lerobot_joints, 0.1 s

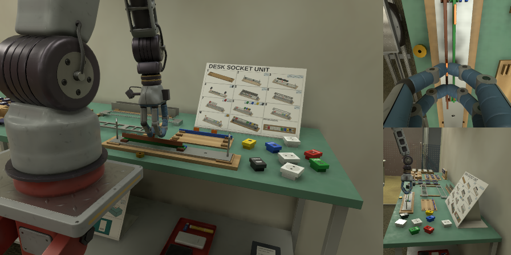R joints 5 18 144 -19 19 13, 612 -55 68, 0 -10 -99, 100 0 0, 0, tips 18 -6 145, 18 6 146, -18 4 145, -18 -5 145. Torso joints 392. Base. Camera -65 -368 322, 91 27 -30, 30 -95 4
{"j1.pos": 5.1, "j2.pos": 18.0, "j3.pos": 143.7, "j4.pos": -18.8, "j5.pos": 18.8, "j6.pos": 12.8, "grip.pos": 0, "thumb_x.pos": 18.5, "thumb_y.pos": -5.9, "thumb_z.pos": 145.5, "index_x.pos": 18.4, "index_y.pos": 6.0, "index_z.pos": 146.1, "middle_x.pos": -18.4, "middle_y.pos": 4.1, "middle_z.pos": 145.3, "ring_x.pos": -18.4, "ring_y.pos": -4.9, "ring_z.pos": 145.0, "t1.pos": 391.6, "forward.pos": 0.0, "left.pos": 0.0, "turn_left.pos": 0.0}

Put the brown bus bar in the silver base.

{"j1.pos": 5.3, "j2.pos": 17.7, "j3.pos": 144.4, "j4.pos": -19.0, "j5.pos": 17.4, "j6.pos": 12.4, "grip.pos": 0, "thumb_x.pos": 18.5, "thumb_y.pos": 23.1, "thumb_z.pos": 125.7, "index_x.pos": 18.4, "index_y.pos": -35.6, "index_z.pos": 112.1, "middle_x.pos": -18.4, "middle_y.pos": -35.8, "middle_z.pos": 113.4, "ring_x.pos": -18.4, "ring_y.pos": 34.3, "ring_z.pos": 113.4, "t1.pos": 391.6, "forward.pos": 0.0, "left.pos": 0.0, "turn_left.pos": 0.0}
